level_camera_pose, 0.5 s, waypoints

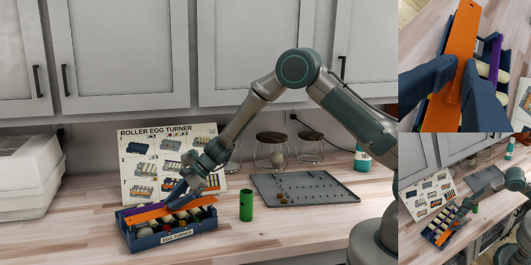R -114 514 977, -69 71 -11, -43 -29 85, 12. Base. Camera 648, -1 26 97, 100 2 0
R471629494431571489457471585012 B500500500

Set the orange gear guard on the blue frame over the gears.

R471631494431571489456471585000
